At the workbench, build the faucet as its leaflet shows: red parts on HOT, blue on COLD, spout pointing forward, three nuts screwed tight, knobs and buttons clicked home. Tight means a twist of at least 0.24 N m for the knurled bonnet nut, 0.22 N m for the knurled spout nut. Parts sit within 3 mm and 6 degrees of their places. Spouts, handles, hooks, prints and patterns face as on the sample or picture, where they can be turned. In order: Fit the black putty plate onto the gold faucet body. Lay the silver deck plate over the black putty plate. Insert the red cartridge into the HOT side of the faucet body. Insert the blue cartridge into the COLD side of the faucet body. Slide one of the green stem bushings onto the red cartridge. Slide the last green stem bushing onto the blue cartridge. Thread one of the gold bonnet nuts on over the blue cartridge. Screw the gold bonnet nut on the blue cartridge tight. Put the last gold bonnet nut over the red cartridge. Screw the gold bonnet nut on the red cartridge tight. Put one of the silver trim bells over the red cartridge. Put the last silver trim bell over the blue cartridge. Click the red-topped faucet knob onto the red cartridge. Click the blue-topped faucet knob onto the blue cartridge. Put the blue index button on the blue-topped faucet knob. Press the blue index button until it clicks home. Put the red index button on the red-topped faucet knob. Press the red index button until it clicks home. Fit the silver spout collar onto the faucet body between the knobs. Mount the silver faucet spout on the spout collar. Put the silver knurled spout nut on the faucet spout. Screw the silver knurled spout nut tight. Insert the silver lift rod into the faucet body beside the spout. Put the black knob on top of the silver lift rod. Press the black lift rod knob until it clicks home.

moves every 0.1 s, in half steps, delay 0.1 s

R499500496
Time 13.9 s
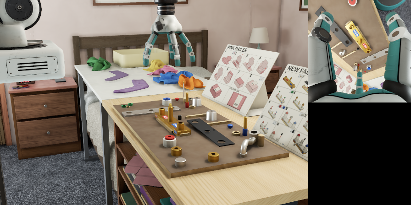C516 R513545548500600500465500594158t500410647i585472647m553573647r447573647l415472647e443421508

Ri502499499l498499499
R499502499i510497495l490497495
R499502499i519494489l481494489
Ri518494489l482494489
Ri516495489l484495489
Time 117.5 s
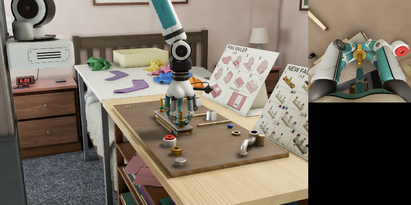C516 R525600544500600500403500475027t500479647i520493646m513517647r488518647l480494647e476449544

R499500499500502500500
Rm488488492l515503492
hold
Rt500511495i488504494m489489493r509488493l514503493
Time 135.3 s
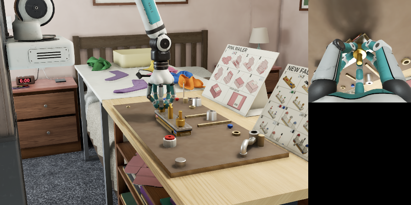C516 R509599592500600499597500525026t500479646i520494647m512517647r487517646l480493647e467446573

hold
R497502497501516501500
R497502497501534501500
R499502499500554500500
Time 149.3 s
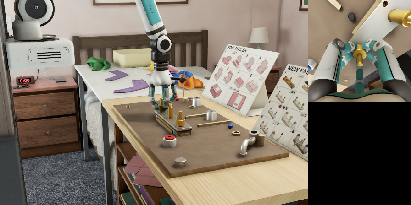C516 R509599592500600500400500502029t500478647i521493648m514519647r487519648l478493647e468446573

R497502497500598500500t500507497i491503495m495493496r505492495l508502496
R500504497500606500500t500512495i486506492m492490493r508488492l513504492
R500502497500608500500t500513494i484507491m491488492r509486491l516505491
R499500499500608500500
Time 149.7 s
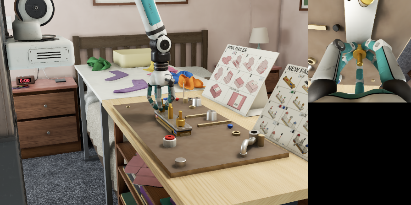C516 R509599592500600500426500567027t500479647i520493647m513517646r488518647l479494646e468446573

R499500499500608500500t500511494l515504492
R499500499501608499500
R499500499501608499500
R499500499500608500500
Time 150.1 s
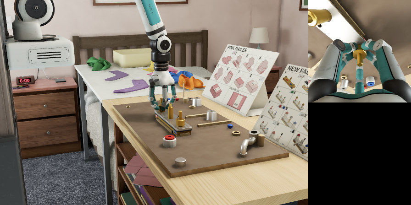C516 R509600592500600500506500600026t500479647i520493646m513517646r488517647l479494646e468446573

R499500499501608501500
R499500499500608500500
R500500497500608500500
R499500499501608499500
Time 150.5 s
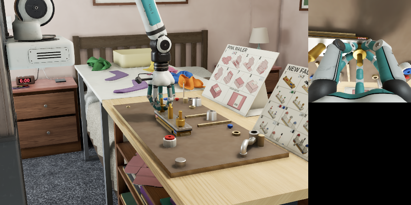C516 R509600592500600500568500573026t500479646i520493646m513517646r488517647l479494646e468447573

R499500499501608499500
R500500497500608500500i486507492l515503492
R500500497500608500500
R499500499500608500500
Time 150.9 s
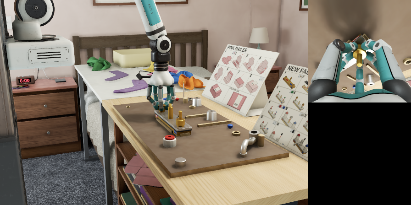C516 R509600592500600500600500502026t500479646i520493646m513517646r488517647l480493646e468447573

R499500499500608500500
R500500497501608499500
R500500497501608499500
R499500499500608500500
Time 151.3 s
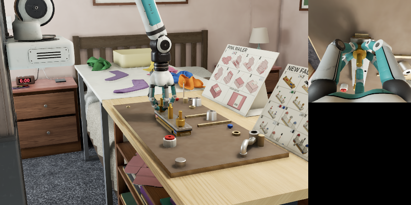C516 R509600592500600500572500430026t500479646i520493646m512517646r488517647l480493646e468447573

R499500499500608500500
R499500496500608500500
R499500496500608500500
R499500499500608500500
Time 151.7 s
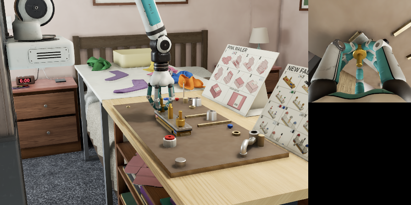C516 R509600592500600500501500400026t500479646i520493646m512517646r488517647l480493646e468447573

R499500499500608500500
R499500499501608499500
R497500497501590499500
R497500497500552500500
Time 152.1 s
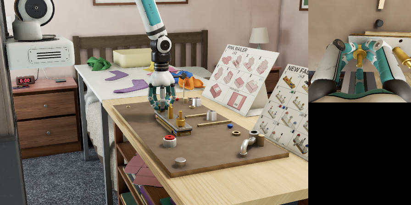C516 R509600592500600500430500429026t500479646i520493646m513517646r488517647l480493646e468446573

hold
hold
R499500499500500500500
hold
hold
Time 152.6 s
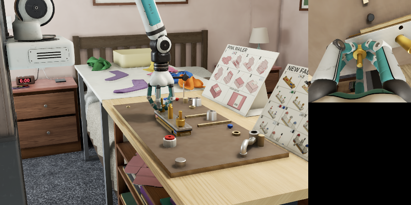C516 R509600592500600500420500439026t500479646i520493646m513517646r488517647l480493646e468447573

R499500499500496500500t500506497i492504496m495493496r505492496l508502496
R499500499500490500500t500501500i499500500m500499500r500499500l501500500
R499500499500476500500t500499500i501500500m501500500r500501500l499500500
R500500497500458500500m501500500r500501500
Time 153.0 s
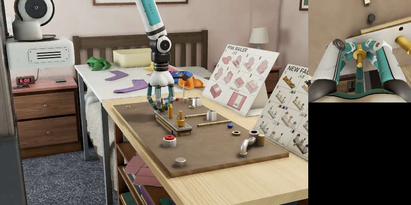C516 R509600592500600500426500433029t500478647i521493647m513519647r487518647l479493647e468447573

R500502497500430500500t500499499i500500499m500500499r500501499l499500499
R499502499500404500500i501500499m501501499r500501499
R499502499500394500500t500496500i504498500m503503500r498503500l496499500
R499500496501392501500t500494500i506498500m504505500r496505500l495498500
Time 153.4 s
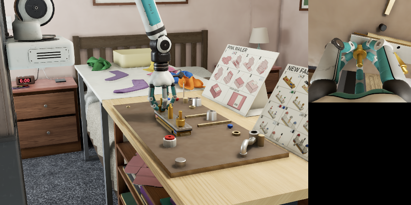C516 R509600592500600499480499402033t500476646i523493646m514520646r486520647l477492646e468447573

R499500496501392501500t500495500m503503500
R500500497501392499500t500498500i502499500m501501500r498502500l498499500
R499502499501392499500
R499502499500392500500
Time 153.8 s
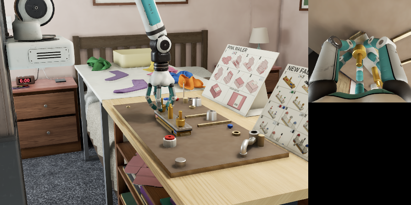C516 R509600592500600500564500423041t500472646i527491646m517523646r483523647l473491646e468446573

R499502499500392500500
R499500499500392500500
R499500496500392500500
R499500496500392500500
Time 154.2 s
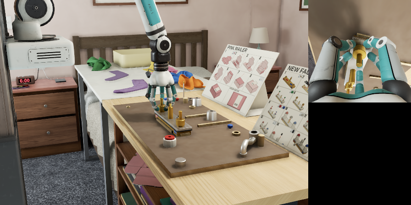C516 R509600592500600500598500482041t500472646i527491646m517523646r483523647l473491646e468446573

R499502499500392500500
R499502499500392500500
R499502499500392500500
R500500497500392500500
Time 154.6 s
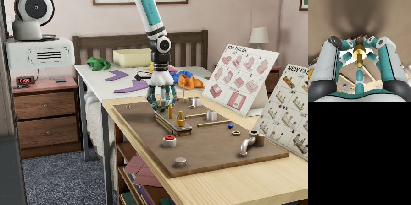C516 R509600592500600500582500558041t500472646i527491646m517523646r483523647l473491646e468447573

R500500497500392500500
R500500497500392500500
R499502499500392500500
R499502499500392500500
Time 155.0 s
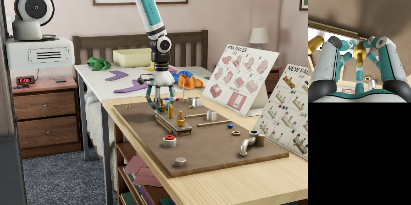C516 R509600592500600500516500599041t500472646i527491646m517523646r483523647l473491646e468447573

R499502499500392500500
R497500497500394500500
R497500497500394500500
R500500497500392500500
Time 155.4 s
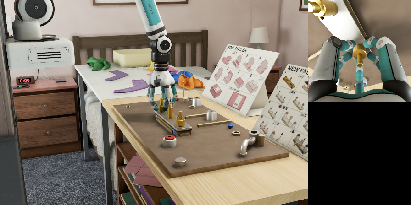C516 R509600592500600500441500581041t500472646i527491646m517523646r483523647l473491646e468447573

R500502497500392500500
R499502499501392499500
R499502499501392499500
R500500497500408500500
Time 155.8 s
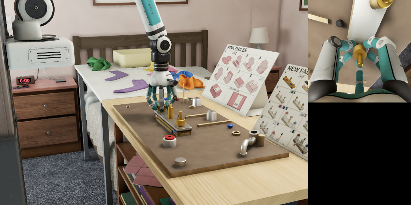C516 R509600592500600500401500515041t500472646i527491646m517523646r483523647l473491646e468447573

R499500496500430500500
R497502497500458500500
R499502499
hold
